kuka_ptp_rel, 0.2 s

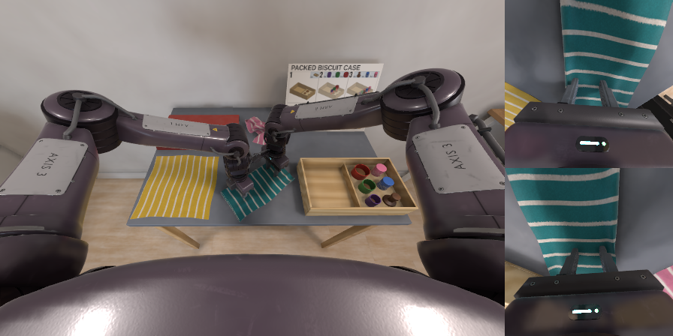R joints 96 13 -127 79 -56 12 30, 523 -85 14, -1 0 -100, 79 61 -1, 39. L joints 90 18 -114 97 -66 -4 117, 425 47 14, 0 0 -100, -79 -62 0, 40. Torso joints 727. Base. Head 0 56. Camera 127 0 626, 56 0 -83, 0 -100 0

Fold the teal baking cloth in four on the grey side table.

R: PTP_REL {A1 -0.24, A2 -2.32, A3 -0.84, A4 -3.57, A5 0.43, A6 2.01, A7 -6.44}
L: PTP_REL {A1 -0.91, A2 -0.32, A3 1.20, A4 -0.40, A5 -1.00, A6 -0.60, A7 5.75}
